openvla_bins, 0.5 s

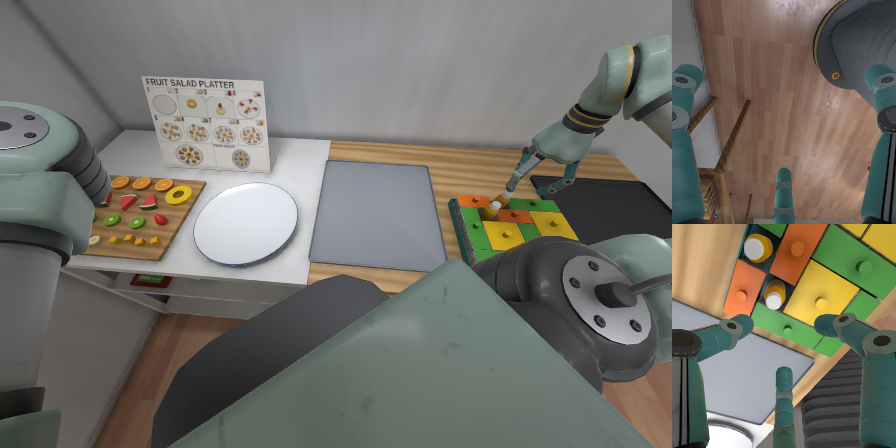R 461 -102 547, 0 58 82, -14 81 -57, 62, tips 0 -39 147, 33 19 147, -34 20 146. L -469 212 237, 0 58 81, 85 -42 30, 142, tips 0 82 147, 71 -41 147, -71 -41 147. Base. Head -31 54. Camera 590, 0 -58 -81

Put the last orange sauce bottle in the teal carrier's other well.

done
